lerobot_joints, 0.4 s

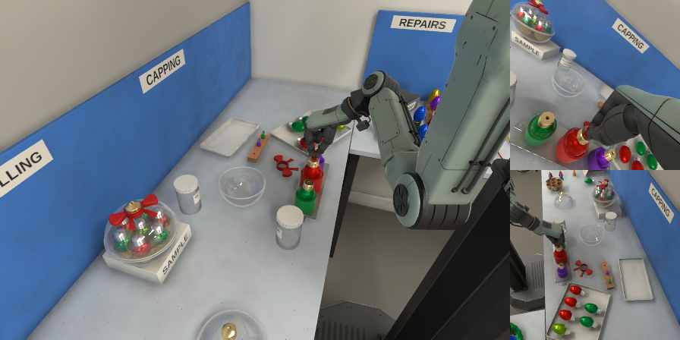R joints 77 -8 113 36 -87 -63, 289 -317 155, 5 -1 -100, 98 -17 5, 0, tips 20 49 149, 22 64 151, 8 53 84, -13 49 75. Torso joints 817. Base. Camera 275 452 713, 20 -74 -64, -97 -25 -1
{"j1.pos": 76.8, "j2.pos": -7.8, "j3.pos": 112.8, "j4.pos": 36.3, "j5.pos": -87.4, "j6.pos": -62.6, "grip.pos": 0, "thumb_x.pos": 19.7, "thumb_y.pos": 49.2, "thumb_z.pos": 149.3, "index_x.pos": 22.4, "index_y.pos": 64.2, "index_z.pos": 150.9, "middle_x.pos": 7.9, "middle_y.pos": 52.7, "middle_z.pos": 84.2, "ring_x.pos": -13.4, "ring_y.pos": 48.8, "ring_z.pos": 75.0, "t1.pos": 817.4, "forward.pos": 0.0, "left.pos": 0.0, "turn_left.pos": 0.0}

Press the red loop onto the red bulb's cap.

{"j1.pos": 78.1, "j2.pos": -6.5, "j3.pos": 111.7, "j4.pos": 36.6, "j5.pos": -88.2, "j6.pos": -63.5, "grip.pos": 0, "thumb_x.pos": 19.7, "thumb_y.pos": 54.2, "thumb_z.pos": 147.3, "index_x.pos": 22.9, "index_y.pos": 60.1, "index_z.pos": 149.7, "middle_x.pos": 7.9, "middle_y.pos": 52.7, "middle_z.pos": 83.3, "ring_x.pos": -13.3, "ring_y.pos": 49.7, "ring_z.pos": 74.5, "t1.pos": 817.4, "forward.pos": -0.1, "left.pos": 0.0, "turn_left.pos": 0.0}
